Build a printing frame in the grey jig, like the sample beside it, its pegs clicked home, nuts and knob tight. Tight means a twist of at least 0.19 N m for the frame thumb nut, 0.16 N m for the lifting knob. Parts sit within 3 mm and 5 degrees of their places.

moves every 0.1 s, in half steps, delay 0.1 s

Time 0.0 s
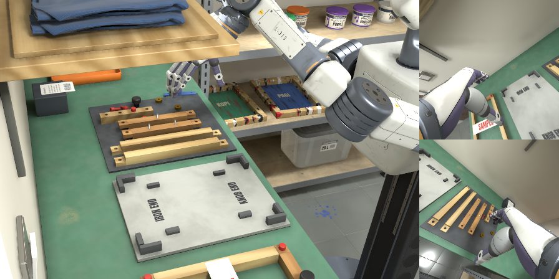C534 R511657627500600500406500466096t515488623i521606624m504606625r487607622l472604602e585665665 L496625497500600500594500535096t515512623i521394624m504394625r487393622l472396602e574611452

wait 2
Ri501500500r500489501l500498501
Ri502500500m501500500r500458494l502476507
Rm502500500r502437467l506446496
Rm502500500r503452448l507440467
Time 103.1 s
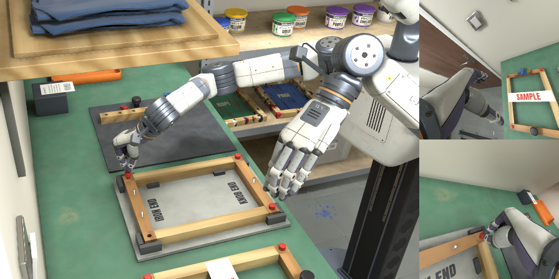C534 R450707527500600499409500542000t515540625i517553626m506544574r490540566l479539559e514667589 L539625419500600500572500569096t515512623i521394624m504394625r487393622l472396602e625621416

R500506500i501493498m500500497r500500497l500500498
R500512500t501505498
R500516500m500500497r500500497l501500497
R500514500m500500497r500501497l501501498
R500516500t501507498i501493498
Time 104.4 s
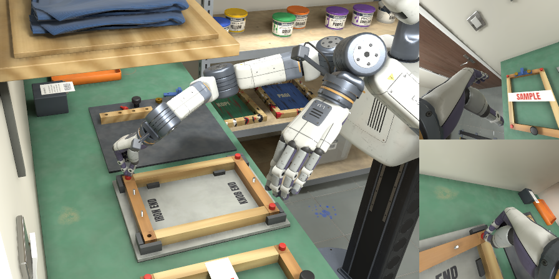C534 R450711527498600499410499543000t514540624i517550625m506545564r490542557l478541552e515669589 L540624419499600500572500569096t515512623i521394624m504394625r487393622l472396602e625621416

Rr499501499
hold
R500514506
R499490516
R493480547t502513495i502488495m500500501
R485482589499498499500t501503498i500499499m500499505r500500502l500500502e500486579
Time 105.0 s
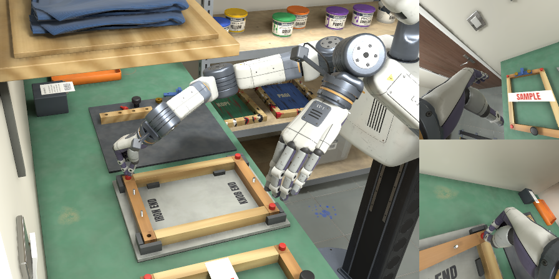C534 R450711528499600500409500542000t514540624i517549625m506545563r489543556l478542551e514669590 L540625419500600500572500569096t515512623i521394624m504394625r487393622l472396602e625621416

R482492620500496500500t501492499i499511500m500498510r500498505l501497505
R481500630500496500500t501488500i499514500m500500508r501498509l501497507
R481502627i498512500m500500506
R481504625500496500500l500500504
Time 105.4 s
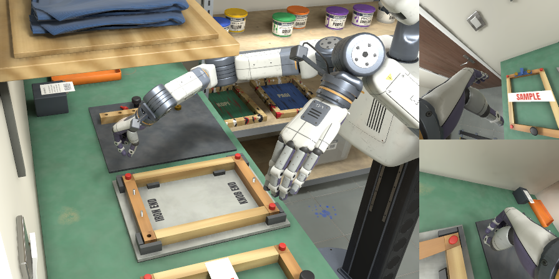C534 R446708549499600499409500541002t515534624i516558625m506544571r490541562l478539556e516667609 L540624419500600500572500569096t515512623i521394624m504394625r487393622l472396602e625621417

R479500626500496500500r500500502e530482592
R481502627e531480582
R481500627500498500500i500501500e536478578
R481502627500496500500
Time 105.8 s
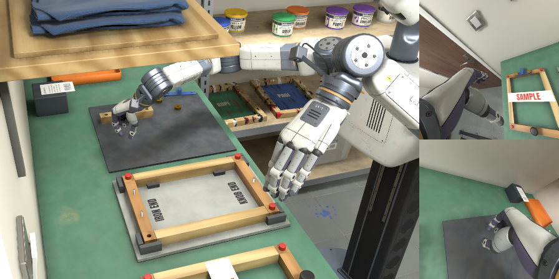C534 R442709575500600499408500539010t515529624i515564625m506544574r490540566l478539560e522664627 L540625419500600500572500569096t515512623i521394624m504394625r487393622l472396602e625621417

R479502626500496500500
R481502627500496500500
R481502627
R481502627500498500500
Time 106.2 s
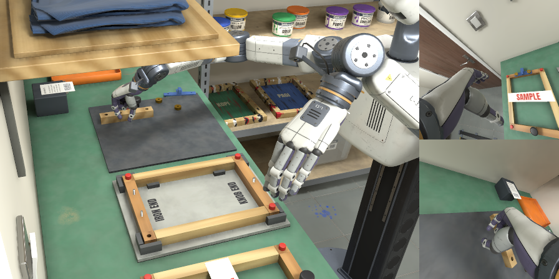C534 R438709601500600499407500536011t515528624i515565625m506544574r490540566l478539560e529660641 L539625419500600500572500569096t515512623i521394624m504394625r487393622l472396602e625621416

R481504622500498500500
R482506615500496500500
R485514586
R493526550
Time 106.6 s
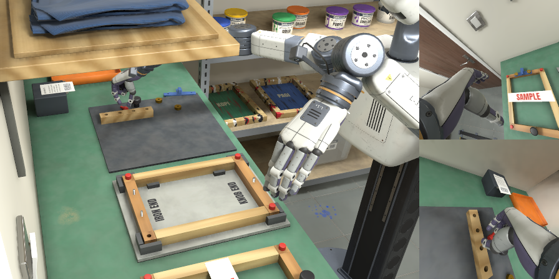C534 R434710626500600499406501534011t515528624i515565625m506544574r490540566l478539560e535658648 L539625419500600500572500569096t515512623i521394624m504394625r487393622l472396602e625621416

R497528520
R499518507
hold
hold
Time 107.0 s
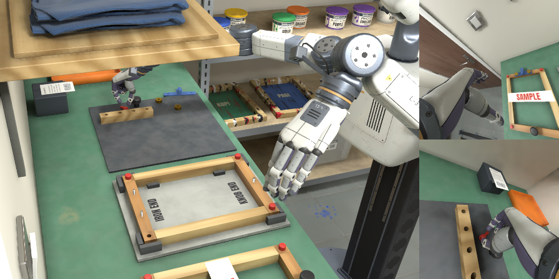C534 R432714633500600499406500534011t515528624i515565625m506544574r490540566l478539560e535658648 L539625419500600500572500569096t515512623i521394624m504394625r487393622l472396602e625621416

hold
hold
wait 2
R500514500501504501500
R499530499501510501500
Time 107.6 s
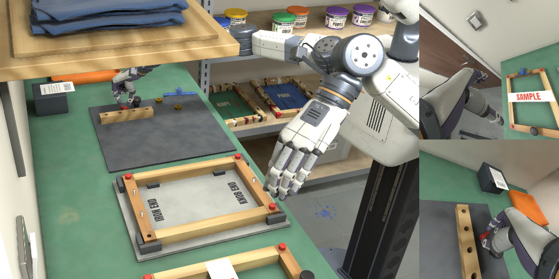C534 R432715633500600499406500534011t515528624i515565625m506544574r490540566l478539560e535658648 L539625419500600500572500569096t515512623i521394624m504394625r487393622l472396602e625621416

R500538497
R499534499
R500522500
hold
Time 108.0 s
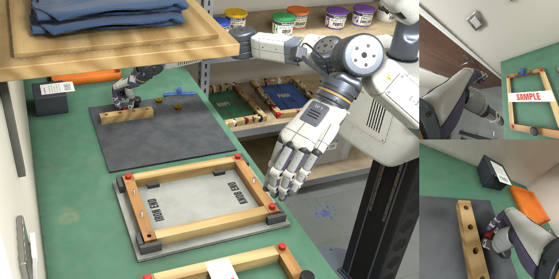C534 R432722633500600500407500538011t515528624i515565625m506544574r490540566l478539560e535661647 L539625419500600500572500569096t515512623i521394624m504394625r487393622l472396602e625621417

hold
Rt500504500i500497500
hold
Ri500496500
Rt499503500i500496500
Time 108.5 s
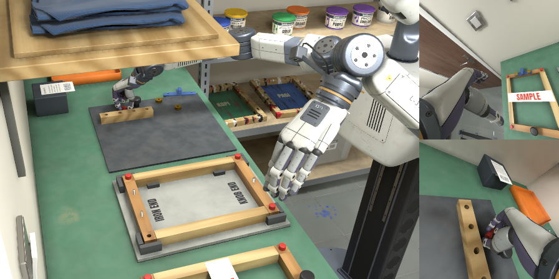C534 R432722633499600500407500538007t515531624i515563625m506544574r490540566l478539560e535661647 L539625419500600500572500569096t515512623i521394624m504394625r487393622l472396602e625621416

Rt499503500i500496500
Rt500503500i501496500
Rt500499500i500498500
Rt501504499i501496499r500500499l501500499
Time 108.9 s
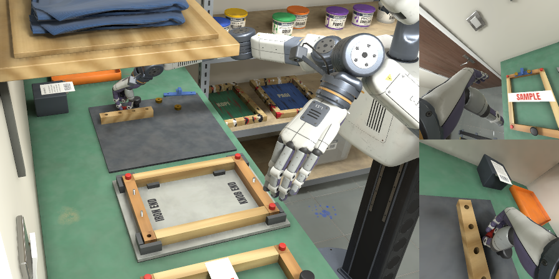C534 R432722633499600500407499538003t515533624i516559626m506544574r490540566l478539560e535661647 L539625419500600500572500569096t515512623i521394624m504394625r487393622l472396602e625621416

Rt501509497i501492497m500500497r500500497l501500497
Rt501511497i501491497
Ri501491497m500500497r500500497l501500497
Rt501506498i501495498m500500497r500500497
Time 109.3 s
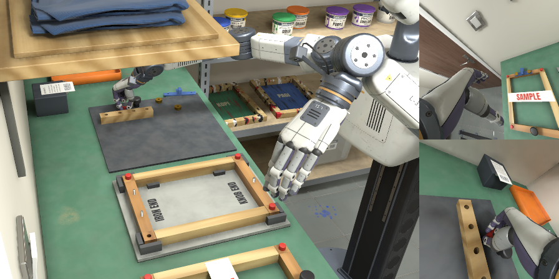C534 R432722633499600500407500538001t515534624i516557625m506544572r491540564l479539557e535661647 L539625419500600500572500569096t515512623i521394624m504394625r487393622l472396602e625621416

Rt501504499i501496499m500500497l500500498
Rm500500497r499500497l500500498
Ri500496499m500500497r499501498l500501498
Rl500501499
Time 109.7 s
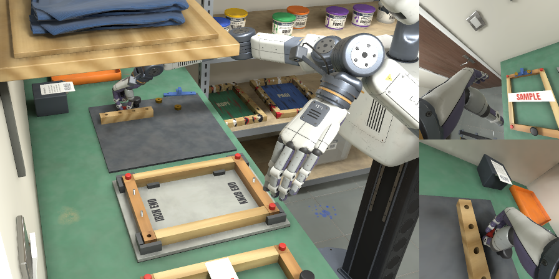C534 R432722633499600500407500538002t515534624i516558625m506544568r490540561l479539555e535661647 L539625419500600500572500569096t515512623i521394624m504394625r487393622l472396602e625621416

R493500501
R480500503e483500483
R469500506
R466500506
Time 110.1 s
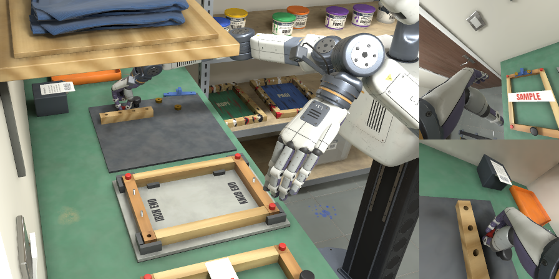C534 R431722633500600500407500538002t515534624i516558625m507544566r490541559l479540554e533661646 L540625419500600500572500569096t515512623i521394624m504394625r487393622l472396602e625621416

R466500506
R469500506
R476500504t500502499i500498499
Rt499500500i500499500
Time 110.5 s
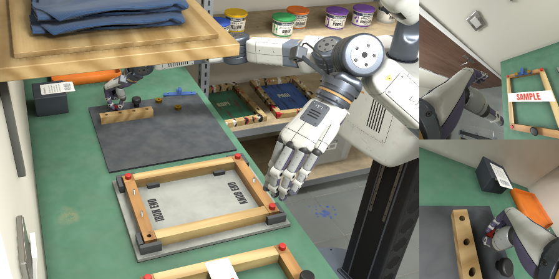C534 R424722634500600500407500538002t515534624i516558625m507544566r490541559l479540554e528663639 L539625419500600500572500569096t515512623i521394624m504394625r487393622l472396602e625621417

Rt500498500i500502500
Rt500496500i499505500
Rt500496500
Ri499505500m500500502r500500501l500500501
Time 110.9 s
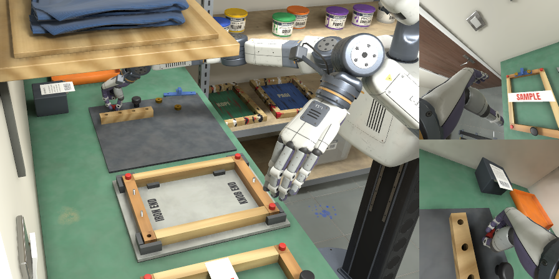C534 R422722634500600500407500538005t515532624i516560625m507544566r490541559l479540554e527663637 L539625419500600500572500569096t515512623i521394624m504394625r487393622l472396602e625621417

Rm500499503r500499504l500500502
Ri500502500m500499504r500499504
Rm500499504r500500504l500500502
Rr500500502
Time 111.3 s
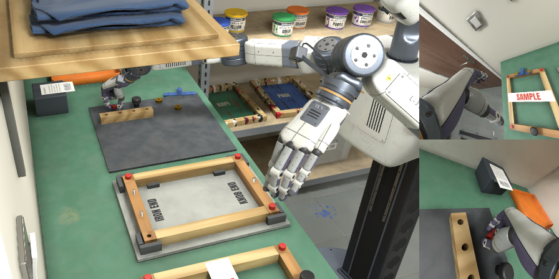C534 R422722634499600500407500538010t514529624i515565625m507543569r490540563l478540556e527663637 L539625419500600500572500569096t515512623i521394624m504394625r487393622l472396602e625621417

Rm500500502r500500502l500500502
Rm500501502
hold
R500496500501500499500
R500478500503494497500l501499501
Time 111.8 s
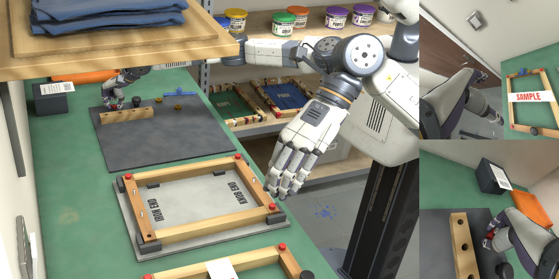C534 R422722634500600500407500538011t514529624i515565625m507543573r490540566l478540558e527663637 L539625419500600500572500569096t515512623i521394624m504394625r487393622l472396602e625621417

R500462497506486497500t501499500i500501500
R503466497516470496500
R504486496524456496500l500499501
R504498496530446496500t500499500
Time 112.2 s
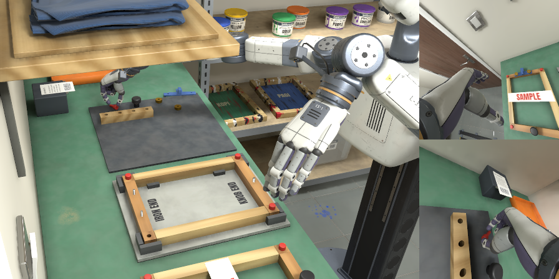C534 R423716634502600508403500524012t515528624i515566625m507544574r490540566l479539559e527661638 L540625419500600500572500569096t515512623i521394624m504394625r487393622l472396602e625621417

R506502494531444497500i500501500
R506500494531444500500
R507500496528444503500t500499500i500501500
R510500496528444506500
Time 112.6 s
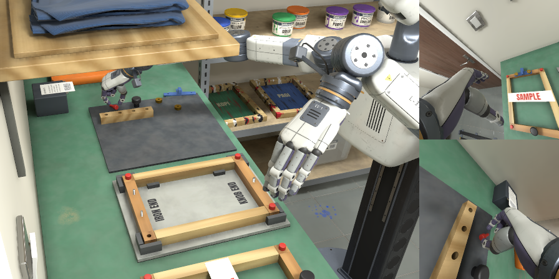C534 R424716634495596529401500485013t515527624i515567625m507544574r490540566l478539560e529661641 L539625419500600500572500569096t515512623i521394624m504394625r487393622l472396602e625621417

R510500496527444510500t500498500i500502500
R508500497527446513500
R510500499524450513500
R510502499518458513500
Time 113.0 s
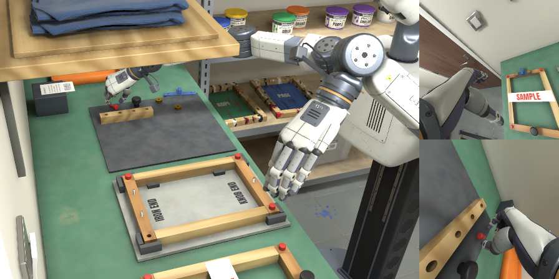C534 R425716634475587541415500448016t515525624i516568625m507544574r490540566l478539560e534659647 L539625419500600500572500569096t515512623i521394624m504394625r487393622l472396602e625621417

R506502500513468510500
R503500500507482507500
R500500500503492503500
hold
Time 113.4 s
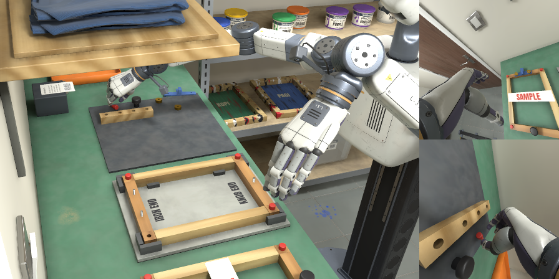C534 R425715633461582542426500432016t515525624i516569625m507544574r490540566l478539560e538658651 L539625419500600500572500569096t515512623i521394624m504394625r487393622l472396602e625621417

hold
hold
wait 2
R503506503500492500500
R504510504500484500500
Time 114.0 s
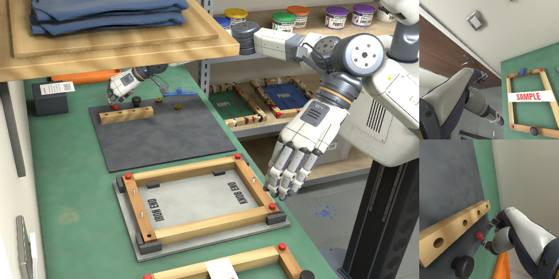C534 R425716633461582542427500432016t515525624i516569625m507544574r490540566l478539560e538658651 L539625419500600500572500569096t515512623i521394624m504394625r487393622l472396602e625621417

R503516508500480500500
R500520508499484499500
R496524510500492500500
R493526507500496500500
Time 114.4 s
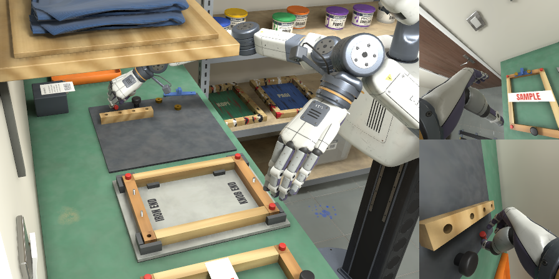C534 R425719635456582537435500424016t515525624i516569625m507544574r490540566l478539560e538658652 L540625419500600500572500569096t515512623i521394624m504394625r487393622l472396602e625621417

R496520504
hold
R500500500
Rt500505500i500496500
hold
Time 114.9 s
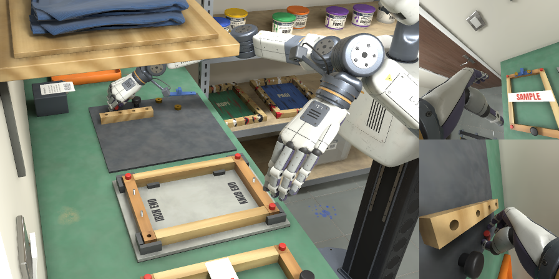C534 R425722636456582536436500423016t515525624i516569625m507544574r490540566l478539560e537660650 L539625419500600500572500569096t515512623i521394624m504394625r487393622l472396602e625621417

Ri500496500
Rt500504500i500496500
Ri500496500
Rt500503500i500495500
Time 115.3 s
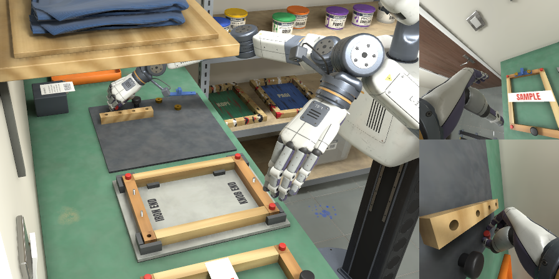C534 R425722636456582536436500423008t515530624i516564625m507544574r490540566l478539560e537660650 L539625419500600500572500569096t515512623i521394624m504394625r487393622l472396602e625621417

Ri500497500
Rt500504499i500495499
Rt501510497i502490497m500500497r500501498l501501498
Rt501514495i502487495r500500497
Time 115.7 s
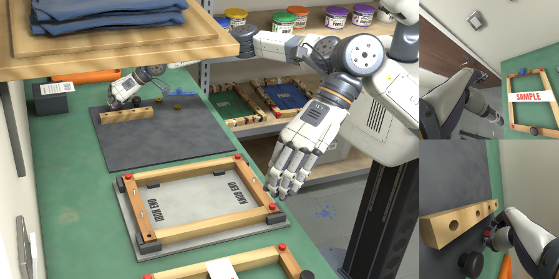C534 R425722635456582536436500423006t515532624i515561626m507544574r490540566l478539560e537660650 L539625419500600500572500569096t515512623i521394624m504394625r487393622l472396602e625621417

Rm500500497r500500497l501501497
Rt501514496i502486495m500500497r500500497
Rm500500497r500500497l500500498
Rm500500497r500500497l500500498
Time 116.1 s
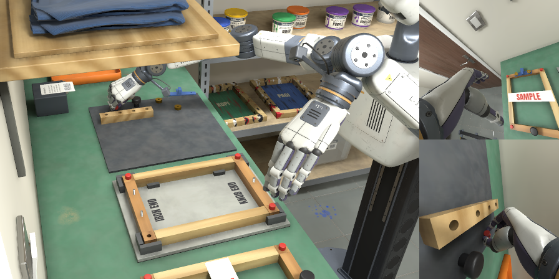C534 R425722635456582536436500423004t515533624i516560625m507544570r490540562l479540556e537660650 L539625419500600500572500569096t515512623i521394624m504394625r487393622l472396602e625621417

hold
Rm500500497r500501497l500501498
R500482500
R500450500m500500497r500501498l500501498
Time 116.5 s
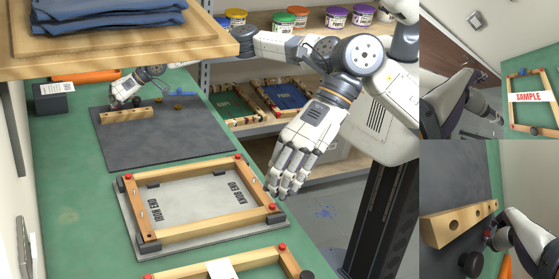C534 R425722635456582536436500423004t515533624i516560625m507544566r490541559l478540554e537660650 L539625419500600500572500569096t515512623i521394624m504394625r487393622l472396602e625621417

R503416489499502499500e509466514
R510394467496502493500m500501498r500501498l500501498e506462511
R515402436490502487500
R524430405484504482500
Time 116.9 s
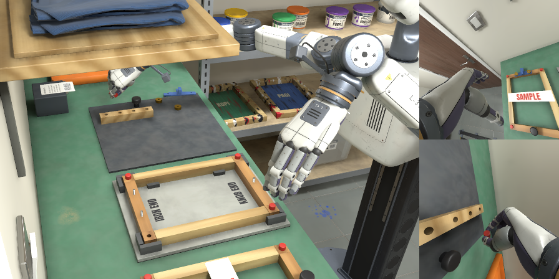C534 R426705631459584535435500424004t515533624i516560625m507545563r490542556l478542551e539655652 L540625419500600500572500569096t515512623i521394624m504394625r487393622l472396602e625621417

R528466381480506477500r499502500
R531486373479506476500
R529496371479506476500
R532498371477506477500
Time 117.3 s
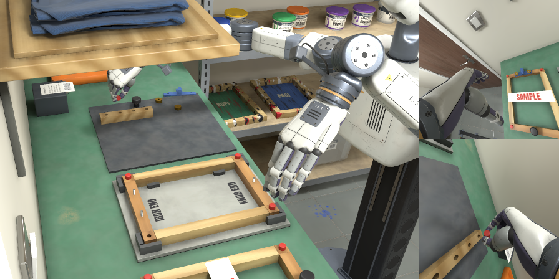C534 R432698607473593524433500426004t515533624i516560625m507545563r490543556l478542551e535654649 L539625419500600500572500569096t515512623i521394624m504394625r487393622l472396602e625621417

R532498371477506477500e470510462
R532500371476506476500e464506456
R532500371476506476500
R531500373477506477500
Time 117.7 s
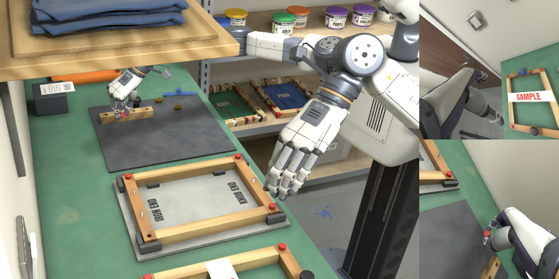C534 R440698580490599510429500429004t515533624i516560625m507545563r490543556l478542551e529656641 L540625419500600500572500569096t515512623i521394624m504394625r487393622l472396602e625621417

R531498373477506477500
R532500374476506479500
R533500373476506479500
R533502373476504479500
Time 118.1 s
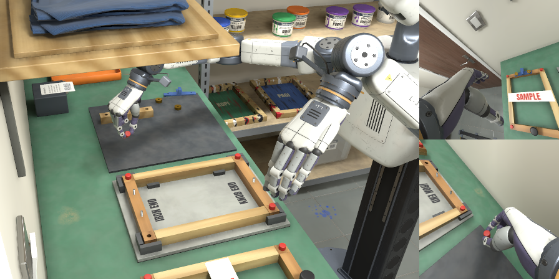C534 R447698554506600493426500432004t515533624i516560625m507545563r490543556l478542551e522660630 L539625419500600500572500569096t515512623i521394624m504394625r487393622l472396602e625621417

R532500371476504479500e476514436
R531502373476506479500e480512438
R532500371474506480500
R533502373474506480500
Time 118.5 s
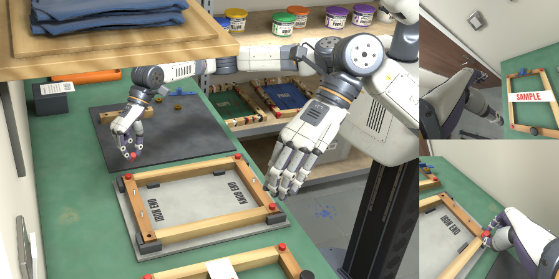C534 R455698527520595477424500435004t515533624i516560625m507545563r490543556l478542551e517663617 L539625419500600500572500569096t515512623i521394624m504394625r487393622l472396602e625621417

R533502373474506480500
R533502373474506480500
R532504374474506480500
R533504375473506482500e500524424
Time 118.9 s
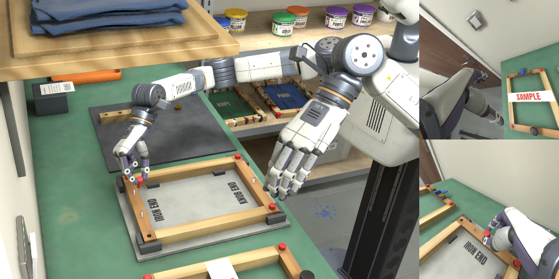C534 R462698500532586459421500438004t515533624i516560625m507545563r490543556l478542551e515668602 L539625419500600500572500569096t515512623i521394624m504394625r487393622l472396602e625621417

R532508380474508483500e503520426
R531516387476506485500
R522528415483504489500
R513538453490502493500
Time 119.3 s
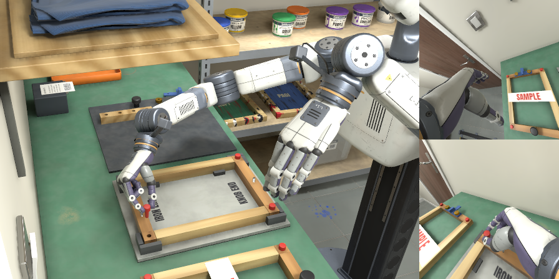C534 R469700475540573444419500441004t515533624i516560625m507545563r490543556l478542551e516673586 L539625419500600500572500569096t515512623i521394624m504394625r487393622l472396602e625621417

R504534484
R500520497
R500508500
R500502500500502500500
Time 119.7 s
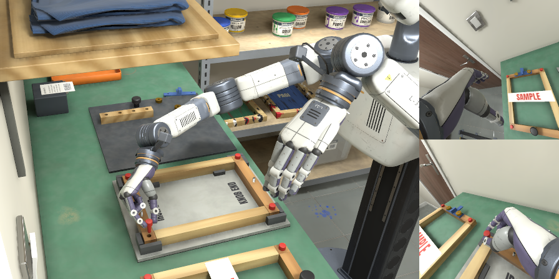C534 R470705471541570442419500442004t515533624i516560625m507545563r490543556l478542551e518677581 L539625419500600500572500569096t515512623i521394624m504394625r487393622l472396602e625621417

hold
hold
hold
hold
R500504500499500501500
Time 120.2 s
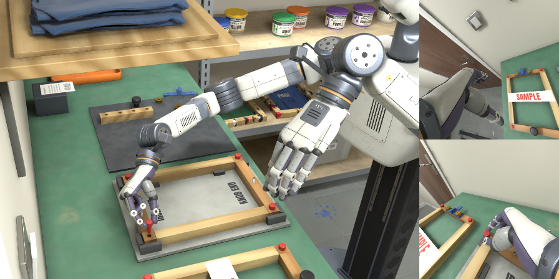C534 R470706471541570442418500443004t515533624i516560625m507545563r490543556l478542551e518677581 L539625419500600500572500569096t515512623i521394624m504394625r487393622l472396602e625621417

R497508500497500503500
R497510500
R500510500
R501510499
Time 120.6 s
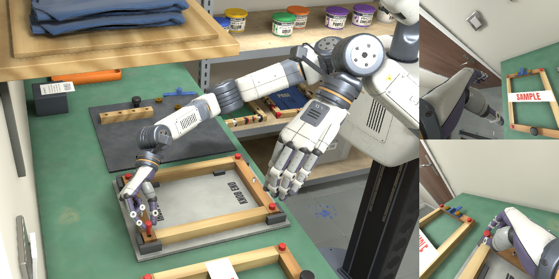C534 R470707471540570441418498443004t515533624i516560625m507545563r490543556l478542551e518678581 L539625419500600500572500569096t515512623i521394624m504394625r487393622l472396602e625621417

R500510500
R500510500
R500512500
R500514500
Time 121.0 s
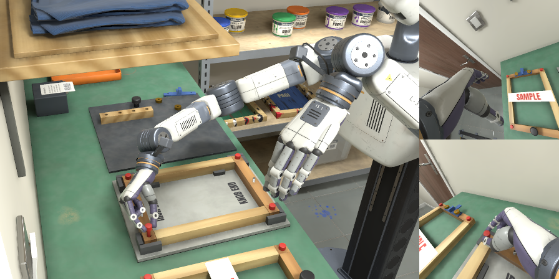C534 R470709471540570441418498443004t515533624i516560625m507545563r490543556l478542551e519679581 L539625419500600500572500569096t515512623i521394624m504394625r487393622l472396602e625621417

R500514500
R500514500
R500516500
hold
